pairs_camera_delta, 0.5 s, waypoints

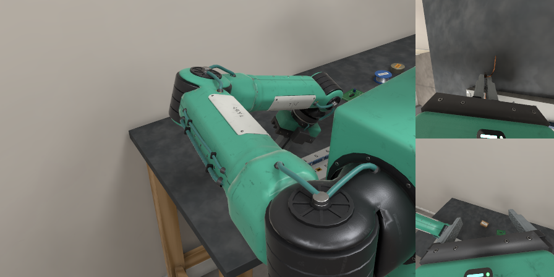R 434 -392 929, -61 5 79, 57 -66 48, 110. L 178 37 1132, -44 70 56, 88 23 41, 5. Camera 1601, -6 -80 -59

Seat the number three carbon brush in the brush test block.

R: position x=+0 y=+0 z=+0 rotation rx=+0.1 ry=+0.0 rz=+0.0 | L: position x=+17 y=-7 z=-29 rotation rx=+1.0 ry=+22.5 rz=+5.9 grip=-1
